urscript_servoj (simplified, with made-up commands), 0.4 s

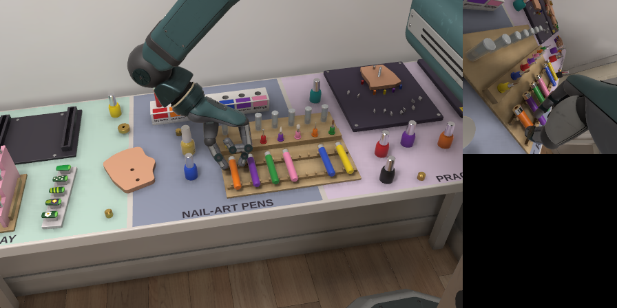R joints -64 93 46 86 148, 259 416 42, -38 -4 -93, -2 -100 6, 8, tips 15 31 124, 15 63 125, 6 44 74. Torso joints 825. Base. Camera -391 500 674, 72 -9 -68, -17 -98 -5
servoj([-1.1129, 1.6172, 0.8016, 1.5093, 2.5841])
rq_move(234)
set_thumb([0.015, 0.031, 0.124])
set_index([0.015, 0.063, 0.125])
set_middle([0.006, 0.044, 0.074])
set_torso([0.825])
set_base([0.000, 0.000, 0.0000])

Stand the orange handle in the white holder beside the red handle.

servoj([-1.1120, 1.6756, 0.7299, 1.5235, 2.5834])
rq_move(235)
set_middle([0.007, 0.044, 0.074])
set_base([0.000, 0.000, 0.0004])
